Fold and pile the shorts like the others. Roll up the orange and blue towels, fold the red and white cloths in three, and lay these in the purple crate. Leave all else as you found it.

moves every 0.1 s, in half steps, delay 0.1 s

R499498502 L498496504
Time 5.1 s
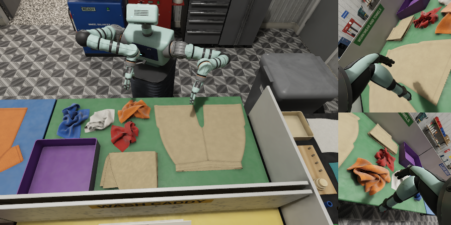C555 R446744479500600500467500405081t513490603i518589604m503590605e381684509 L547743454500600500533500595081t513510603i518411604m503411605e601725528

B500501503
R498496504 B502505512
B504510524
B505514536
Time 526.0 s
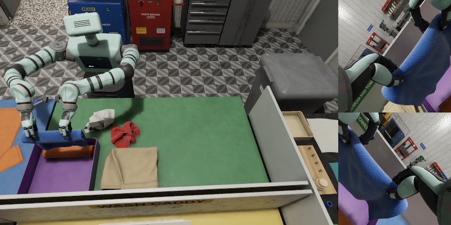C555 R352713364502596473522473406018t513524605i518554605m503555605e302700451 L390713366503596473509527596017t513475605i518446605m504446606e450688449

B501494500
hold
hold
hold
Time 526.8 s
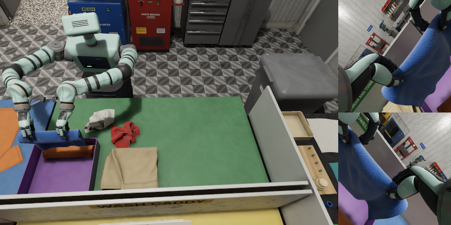C555 R350713363502596473522473406018t513524605i518554605m503555605e298700451 L388713366502596473509527596017t513475605i518446605m504446606e446688448

hold
hold
hold
hold
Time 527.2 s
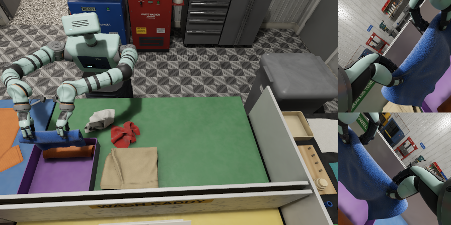C555 R351713363502596473522473406018t513524605i517554605m503555605e298700451 L388713366502596473509527596017t513475605i518446605m504446606e446688448

hold
hold
hold
hold
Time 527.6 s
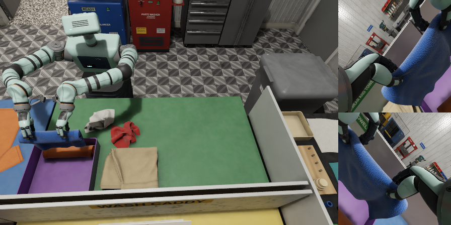C555 R351713363502596473522473406018t513524605i517554605m503555605e298700451 L388713366502596473509527596017t513475605i518446605m504446606e446688448

R500494504 L500494504
Re505508494 Le495510496
R501494503e506514492 L503494504e496516494
R501494503e505518489 Le497520492
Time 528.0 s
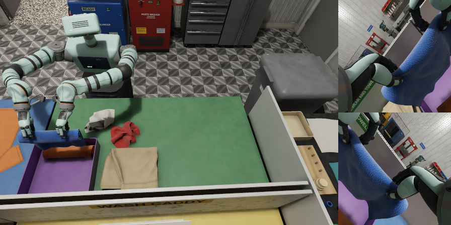C555 R350713364502596473522473406018t513524605i517554605m503555605e298700451 L388713366502596473509527596017t513475605i518446605m504446606e446688448

Re505518489 L501492503e497520492
Re506524487 Le494526490
Re506522487 Le495524491
Re508524484 Le494528489
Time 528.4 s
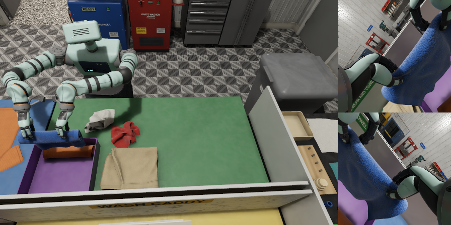C555 R350713363502596473522473406018t513524605i518554605m503555605e298704449 L388712366502596473509527596017t513475605i518446605m504446606e447692446

R503492504e509526485 Le492528489
Re510528483 Le493532488
Re509528485 Le492530489
Re510528483 Le490530489
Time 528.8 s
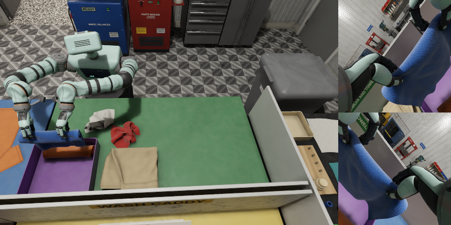C555 R351712363502596473522473406018t513524605i518554605m503555605e299710446 L388712366502596473509527596017t513475605i518446605m504446606e446698444

R502496505e510530483 Le490532489
Re512526484 Le489530490
R501498503e512526484 L501498503e487532490
Re515528483 Le485534489
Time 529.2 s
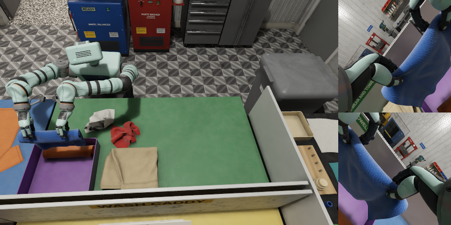C555 R351712363502596473522473406018t513524605i517554605m503555605e300715443 L388712366502596473509527596017t513475605i518446605m504446606e445704443

Re517528484 L501498503e485534489
R501498503e513522486 Le486528491
Re508516493 L502498505
R502496505
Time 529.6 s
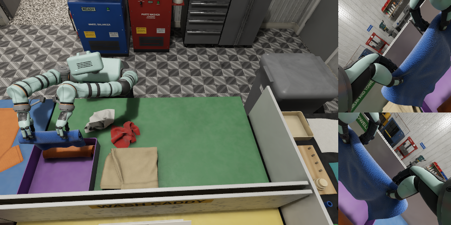C555 R350713363502596473522473406018t513524605i518554605m503555605e302720440 L388713365502596473509527596017t513475605i518446605m504446606e443709441

hold
hold
hold
L501502498
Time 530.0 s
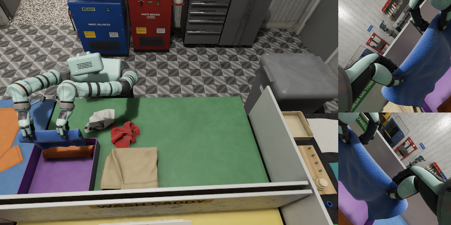C555 R351712364502596472522473406018t513524605i518554605m503555605e302720440 L388712366502596472509527596017t513475605i518446605m504446606e443710441

hold
hold
hold
hold
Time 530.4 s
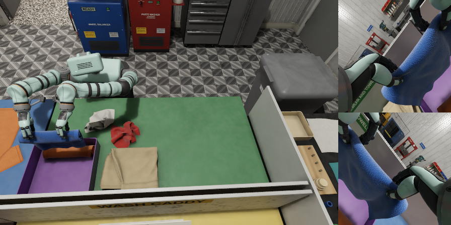C555 R351713363502596472522473406018t513524605i517554605m503555605e303720440 L388713366502596473509527596017t513475605i518446605m504446606e443710441

R501498503
hold
hold
hold
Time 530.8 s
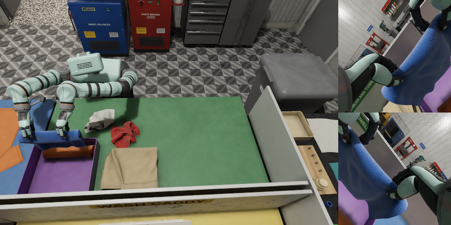C555 R351713363502596473522473406018t513524605i517554605m503555605e302720440 L388713366502596473509527596017t513475605i518446605m504446606e443710441

hold
hold
hold
hold
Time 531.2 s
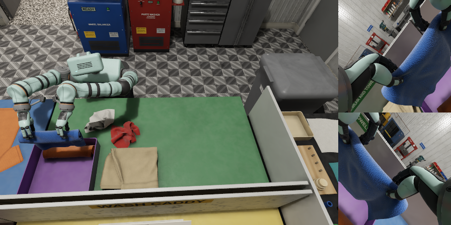C555 R351713363502596472522473406018t513524605i517554605m503555605e302720440 L388713366502596473509527596017t513475605i518446605m504446606e443710441

hold
hold
hold
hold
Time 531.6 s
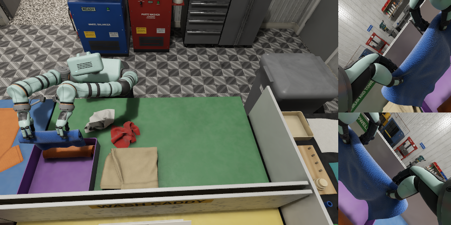C555 R351713363502596473522473406018t513524605i517554605m503555605e302720440 L388713366502596473509527596017t513475605i518446605m504446606e443710441

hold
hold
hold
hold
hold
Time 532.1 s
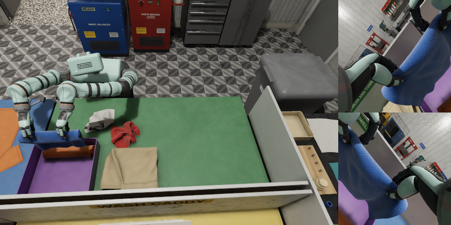C555 R351713363502596473522473406018t513524605i517554605m503555605e302720440 L388713366502596473509527596017t513475605i518446605m504446606e443710441

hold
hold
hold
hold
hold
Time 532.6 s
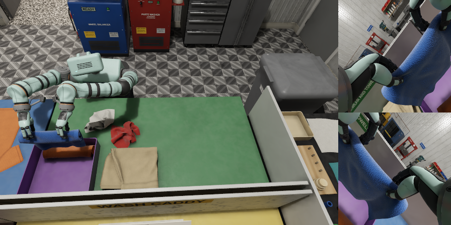C555 R351713363502596473522473406018t513524605i517554605m503555605e302720440 L388713366502596473509527596017t513475605i518446605m504446606e443710441

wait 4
R501506489 L501506489
R499514475 L500516476
R496524465 L498524466
R496528463 L498528462
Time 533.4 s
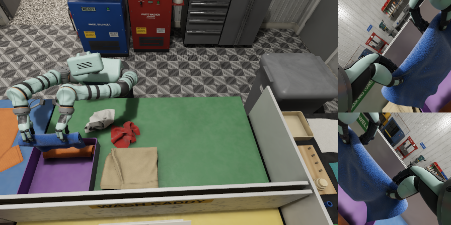C555 R350715359502596473522473406018t513524605i517554605m503555605e304721439 L387715362502596473509527596017t513475605i518446605m504446606e441712440

R497532463502500501500 L496532461500500500500
R497534463 L497536463502500501500
R497540463 L499542464
R496546465500502500500 L500544467
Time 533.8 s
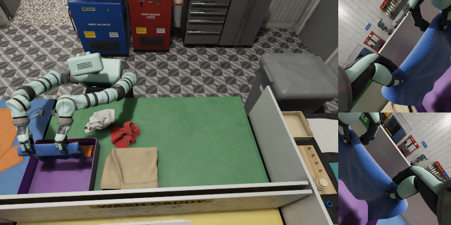C555 R349724350502597474522474406018t513524605i517554605m503555605e307725436 L387724352502597474509525596017t513475605i518446605m504446606e435717437

R498548471 L500548471500500500500
R500548476503500499500 L500550476502500501500
R500550480 L500550480
R501550483502500501500 L503550484502500501500
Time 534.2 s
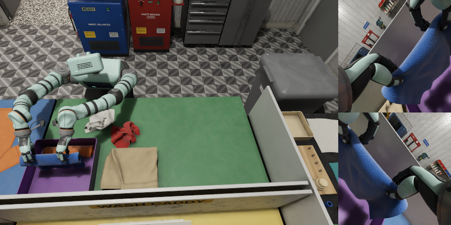C555 R349735343502597476522476405018t513524605i517554605m503555605e309731433 L386735345502597476509524597017t513475605i518446605m504446606e432723434

R501548487502500501500 L501550487
R502546492 L502548492502500501500
R501540494502500501500 L502542496
R501534498 L503534499503500499500
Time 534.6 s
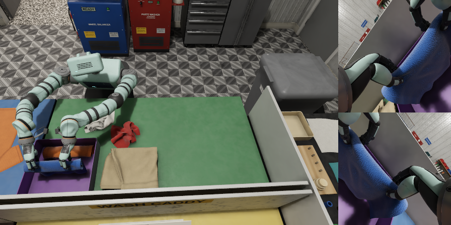C555 R349746339501597477522477405018t513524605i517554605m503555605e309737432 L386746342501597477509523597017t513475605i518446605m504446606e432729432

R502522505504500500500 L505522504504500500500
R500514509 L501514512504500500500
R501512512506500501500 L502512514506500501500
R500514513509500500500 L502514514508500502500e494504499
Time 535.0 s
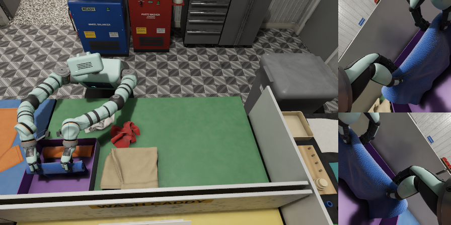C555 R349752340501598480522480405018t513524605i517554605m503555605e308740431 L386752342502598480509520598017t513475605i518446605m504446606e433732431

R500516513509500500500 L502518514508500502500
R500516513508500502500 L501518516508500502500
R499518515509500500500 L501518516509500500500
R499520515511500501500 L500520518511500501500
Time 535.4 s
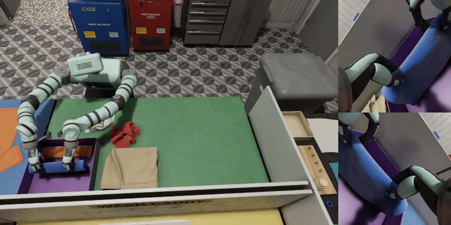C555 R349756342501599486522486403018t513524605i517554605m503555605e308741431 L386756344501599486509514599017t513475605i518446605m504446606e434732431

R499520517511500501500 L500520518511500501500
R500520518511500501500 L502520519511500501500
R500520518513500501500e507502499 L502520519511500501500
R500520518513500501500 L501522521513500501500
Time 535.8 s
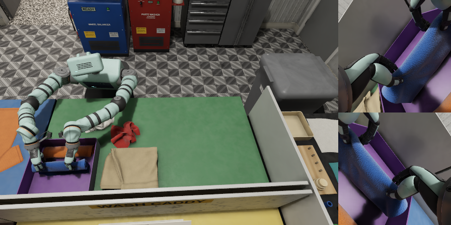C555 R349762345501600495522495403018t513524605i517554605m503555605e307743431 L386762347500600494509506599017t513475605i518446605m504446606e435734430

R500520520513500500500 L501522521515500501500
R501522521515500501500 L501522521515500501500
R501520522517500501500 L501520522515500501500
R501520522517500501500 L501520522517500501500
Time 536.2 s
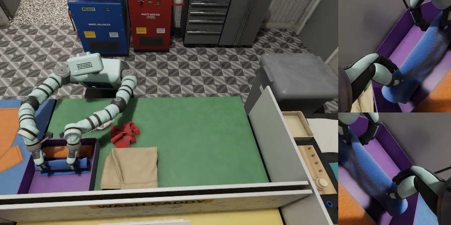C555 R348767349500600505522505403018t513524605i517554605m503554605e307743431 L385767351500600505509495599017t513475605i518446605m504446606e435736429

R500518518515500501500 L501518521515500501500
R499516515515500501500 L501518516515500501500
R500514513514500502500 L501514512514500502500m500502499
R500512509513500501500 L501512512513500501500
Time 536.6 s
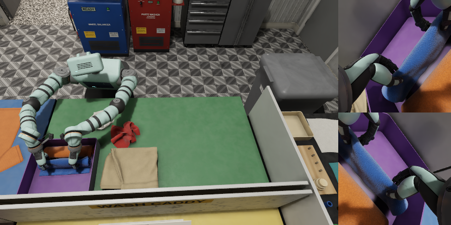C555 R348772353499598517522517404018t513524605i517554605m503554605e308744430 L385772355499598517509483598016t513475605i518446605m504446606e433738429

R501510507513500501500 L502510510513500501500
R501508507513500501500 L503508508511500501500
R501506507511500501500 L503506508511500501500
R502506505509500500500 L502506510509500500500
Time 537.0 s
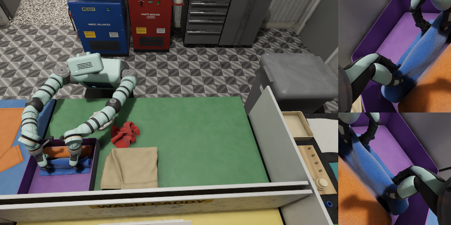C555 R348775354498596527522527406018t513524605i517554605m503554605e313744429 L385775355498596526509474596016t513475605i518446605m504447605e427739430

R500504504508500502500 L503504512
R500502504506500501500 Lt499498499
L506498510500500500500
R501498507502500501500 L505498509
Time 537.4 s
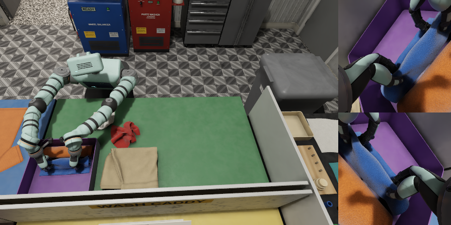C555 R348776354498595532522532408018t513524605i517554605m503554605e318744429 L385775356498596529509471595015t513474605i518446605m504447605e421740431

hold
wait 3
R501496507
hold
R500496509
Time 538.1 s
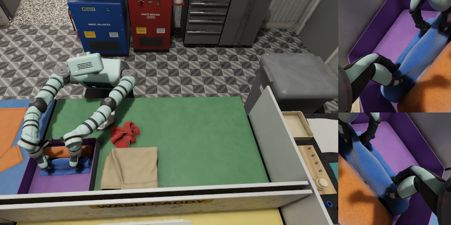C555 R348776354498594533522533408017t513524605i517554605m503554605e319744429 L385775356498595530509471595015t513474605i518446605m504447605e420740432

hold
R501498507
hold
hold
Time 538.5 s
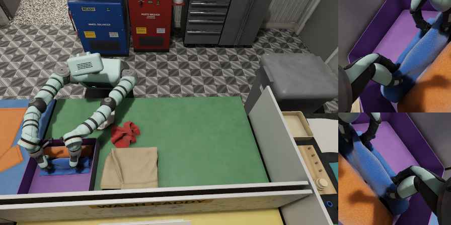C555 R348776354498594533522533408017t513524605i517554605m503554605e318744429 L385775356498595530509471595015t513474605i518446605m504447605e420740432

R501494503487500499500 L505496504487500499500m500501500
R501492498474500499500t500500499i500501500m500501500 L504494502476500500500t500501500i500499500m500499500
R501492498474500499500t500497500i500504500m500504500 L505496503476500500500t500504500i500496500m500496500
R502494496481500498500t500494500i500506500m500506500 L504494500480500500500t500507500i500493500m500493500
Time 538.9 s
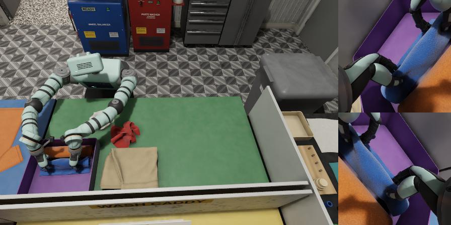C555 R348776353498598521522521405019t513524604i518555605m503555605e311745429 L385775355499598519509482598017t513475605i518446605m504446606e431740429

R501496494484500497500m500504500 L503494495484500501500t500505500i500496500m500496500
R502496490483500499500t500494500i500505500m500505500 L502496490484500501500t500506500i500495500m500494500
R501496487483500499500 L503498488483500499500m500497500
R501498489483500499500t500496500i500504500m500504500 L505498489483500499500t500505500i500495500m500495500
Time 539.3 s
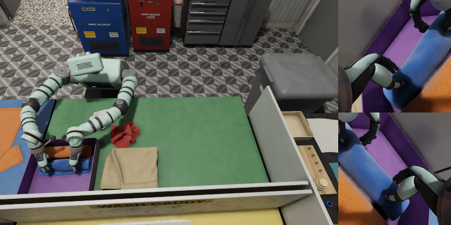C555 R348775350500600508522508403032t512517605i518561605m503562605e306747431 L385775352499600505509495599030t513482605i518439605m503439605e438740428

R501498489485500499500t500497500i500503500m500503500 L502498490485500499500
R503498488487500500500t500496500i500504500m500504500 L501498489487500500500t500505500i500496500m500496500
R502490492487500499500 L503490493487500499500t500503500
R500478500489500499500 L503478499489500499500
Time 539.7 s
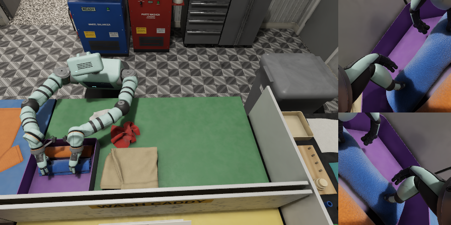C555 R349776347500600497522497402040t512513605i518566605m503566605e304749431 L386775348500600494509506599040t513487605i518434605m503434606e440741428

R500468504489500499500 L502468505489500499500
R501466507489500499500 L502466510489500499500
R502462510491500500500e496486503 L501462512491500500500
R500452513491500500500e493480506 L499452515491500500500
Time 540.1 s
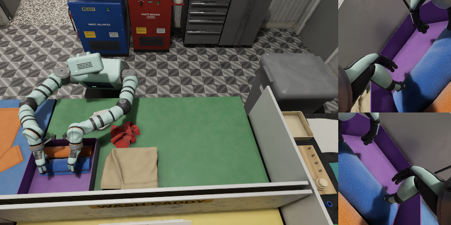C555 R349770347501599489522490403042t512512605i518567605m503567605e301748432 L386769349501599486509513599042t513488605i518433605m503433606e443738428

R500446518489500499500 L500446520491500500500t500501500m500499500
R500444520490500498500 L501446521489500499500
R500444518492500498500 L501446521489500499500e506474507
R500446518491500500500 L501446521492500498500
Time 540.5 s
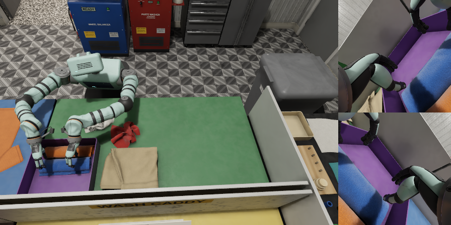C555 R348758349501598482522482404042t512512605i518567605m503567605e298743434 L386758352501598479509521597043t513488605i518433605m503433606e446733430

R500444518491500500500t500499500i500501500 L501446521492500498500i500499500
R500446518491500500500 L500446520491500500500
R499458515494500499500 L499458515493500501500
R500478509 L500478509
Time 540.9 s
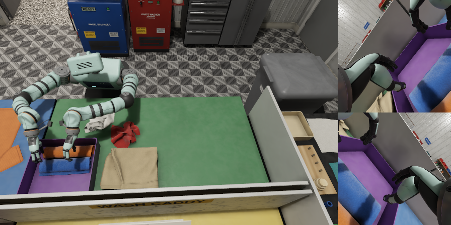C555 R348747352501597476522476405043t512511605i518567605m503567605e296739436 L386747355502596472509527596043t513489605i518433605m503433606e447727432

hold
hold
hold
hold
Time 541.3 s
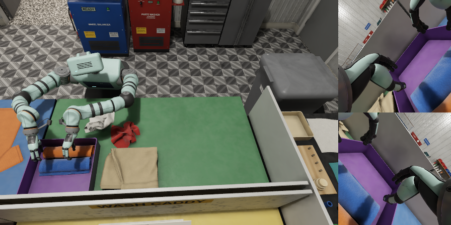C555 R348746353502597475522476405043t512511605i518568605m503567605e295738436 L385746356502596472509528596043t513489605i518433605m503432606e448726432

hold
R502494501 L502496505
hold
L503496504
hold
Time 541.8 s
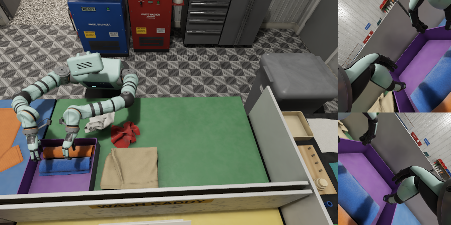C555 R348746353502597475522476405043t512511605i518568605m503567605e296738436 L385745356502596472509528596043t513489605i518433605m503432606e448726432

hold
L500494504
R502482505497500501500e507498499 L501482507e492502498
R501464507e512484503 L501464507498500499500e489494504
R502448510e519472507 L500450509e485484508
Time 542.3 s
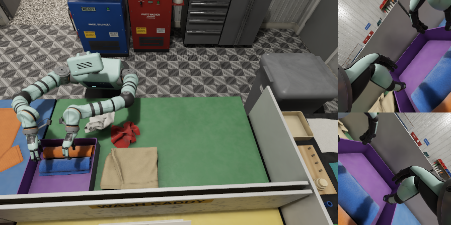C555 R348745353502597475522475406043t512511605i518568605m503567605e296737436 L386744356502596472509528596043t513489605i518433605m503432606e448726433

R502438510498500499500e523466507 L502440510497500501500e480480510
R501448507e523468508 L501450507e480480510
R501460503e523466508 L502462501e479478512
R500464500e522466510 L503464499e479476512
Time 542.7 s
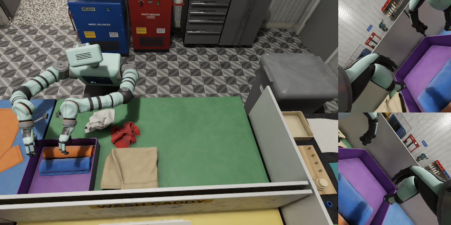C555 R348732354502596474522474406043t512511605i518568605m503567605e299729439 L385732358501596471509529595043t513489605i518433605m503432606e445720435

R500462500e522464510 L502462501e478474514
R501462503e524466509 L501462503e478474514
R503462504e524466509 L501462503e477474516
R502466501e524466509 L501466503e475474515
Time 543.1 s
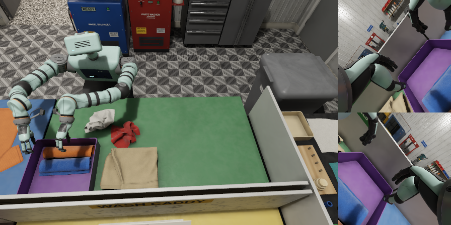C555 R348724354502596474522474406043t512511605i518568605m503567605e303721441 L385724357501596471509529595043t513489605i518433605m503432606e441713438

R500468500e526468510 L502468501e475476515
R502466501e531466510 L502466501e470474517
R502470501e532466511 L502470501500500500500e467474518
R500482500502500501500e531472510 L502482501501500498500e469480519
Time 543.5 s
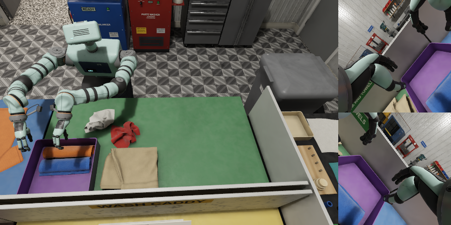C555 R348717353502597474522474406043t512511605i518568605m503567605e307713444 L385717357501596471509529595043t513489605i518433605m503432606e437707442

R501496498e525492503 L502496501e473498510
R501504498e517506497 L503504499502500501500e484510501
hold
hold
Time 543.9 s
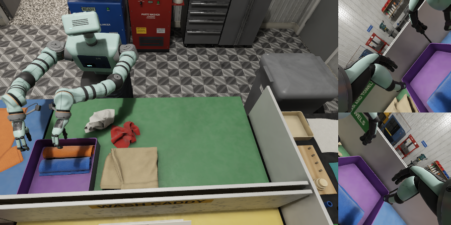C555 R348716353502597475522475406043t512511605i518568605m503567605e311710445 L386716356502596472509527596043t513489605i518433605m503432606e433705444

hold
R509496528502500501500 L513498528503500499500
R516506545508500502500 L528508544506500501500
R522514552511500501500 L539516554511500501500
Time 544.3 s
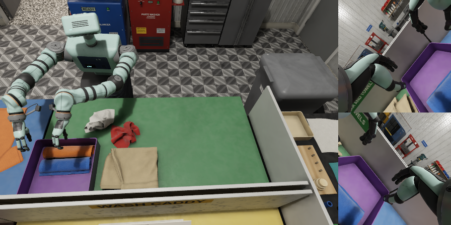C555 R349717354501597476522476405043t512511605i518568605m503567605e310711445 L386716357502596473509526596043t513489605i518433605m503432606e435707444

R526518558513500500500 L545520559515500501500
R527520566515500501500 L548522567517500501500
R528522573517500501500 L550522572517500501500
R530524578518500500500 L554524578520500500500
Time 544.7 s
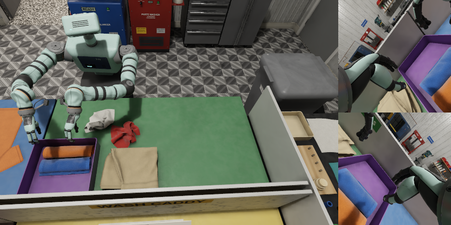C555 R354721366501599484522485404044t512511605i518568605m503567605e305715446 L395721370501598482509518598044t513489605i518433605m503432606e450714443

R531524579518500500500 L555526581522500501500e571516514
R531524579520498500500 L557526580522500501500
R531526579519500502500 L556528579522500501500
R530524578519500502500 L555526577520500500500
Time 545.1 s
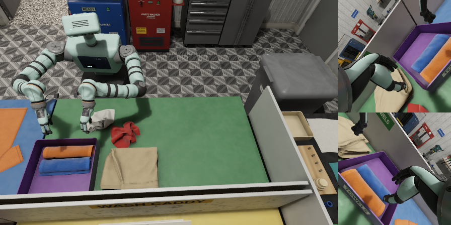C555 R360728383500600497522497403044t512511605i518568605m503567605e301717448 L407727387500600495509505599044t513489605i518433605m503432606e466719446

R529522575520500500500 L554524574520500500500
R528520568518500500500 L547522569520500500500
R524520562515500501500 L543522564518500500500
R521516554513500501500 L538518555515500501500
